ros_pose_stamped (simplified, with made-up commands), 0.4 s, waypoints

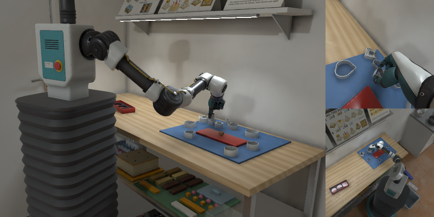R 522 -444 88, 9 20 -98, 97 20 13, 17, tips 15 24 125, 16 68 125, 6 45 66, -10 42 59, -22 41 54. Base. Camera -915 -1019 500, 83 50 -25, 52 -85 1
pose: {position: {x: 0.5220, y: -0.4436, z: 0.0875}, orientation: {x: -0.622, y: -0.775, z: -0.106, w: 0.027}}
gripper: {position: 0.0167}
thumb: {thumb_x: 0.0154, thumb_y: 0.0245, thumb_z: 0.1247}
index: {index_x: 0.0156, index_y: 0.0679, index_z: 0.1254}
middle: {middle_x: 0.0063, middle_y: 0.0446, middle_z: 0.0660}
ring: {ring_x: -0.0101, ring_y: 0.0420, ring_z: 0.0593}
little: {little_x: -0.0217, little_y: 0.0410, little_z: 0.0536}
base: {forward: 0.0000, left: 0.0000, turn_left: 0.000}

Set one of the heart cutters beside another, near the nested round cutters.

pose: {position: {x: 0.5200, y: -0.4100, z: 0.0660}, orientation: {x: -0.552, y: -0.826, z: -0.103, w: 0.035}}
gripper: {position: 0.0014}
thumb: {thumb_x: 0.0163, thumb_y: 0.0290, thumb_z: 0.1237}
index: {index_x: 0.0155, index_y: 0.0639, index_z: 0.1244}
middle: {middle_x: 0.0063, middle_y: 0.0441, middle_z: 0.0664}
ring: {ring_x: -0.0102, ring_y: 0.0421, ring_z: 0.0592}
little: {little_x: -0.0207, little_y: 0.0400, little_z: 0.0545}
